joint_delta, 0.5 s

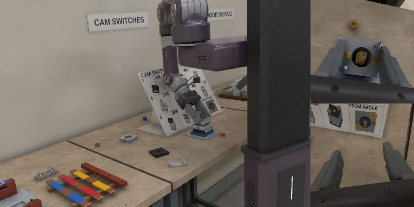R joints 57 54 39 122 112 53 -46, 273 -215 156, 57 48 -67, 65 -76 1, 66. L joints -15 55 55 73 35 43 -2, 193 62 73, -67 -23 -70, -32 95 0, 55. Torso joints 925. Base. Camera -826 766 466, 87 -42 -25, -45 -89 -8

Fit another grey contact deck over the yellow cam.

L501519499485502496497490 B500500500
